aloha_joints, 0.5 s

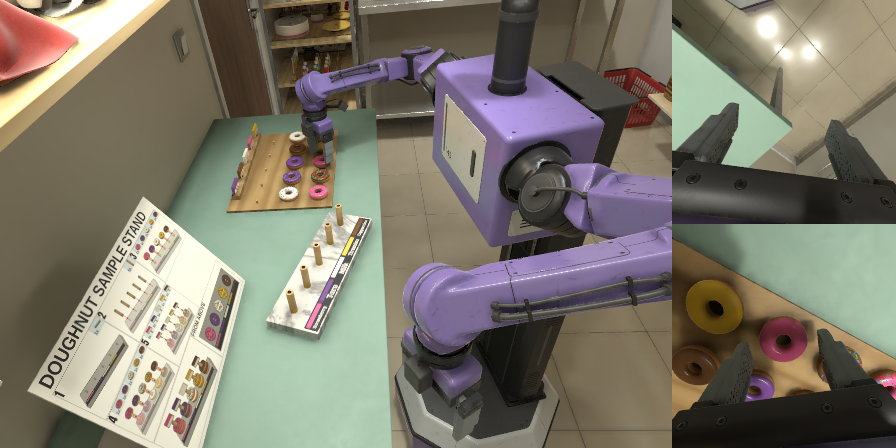R joints 143 107 35 119 -66 -114 30, 374 -448 47, 0 1 -100, -44 90 0, 70. L joints 31 125 146 127 89 89 -172, 334 440 171, 0 0 -100, -34 94 0, 94. Torso joints 778. Base. Camera 472 741 780, -7 -76 -65, -98 18 -10
[0.549, 2.179, 2.544, 2.216, 1.552, 1.556, -3.001, 1.00, 2.497, 1.875, 0.604, 2.078, -1.147, -1.998, 0.528, 0.75, 0.778, 0.000, 0.000, 0.000]

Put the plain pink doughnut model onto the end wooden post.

[0.549, 2.179, 2.544, 2.216, 1.552, 1.556, -3.000, 1.00, 2.500, 1.866, 0.535, 2.060, -1.222, -1.916, 0.480, 0.75, 0.778, 0.000, 0.000, 0.000]
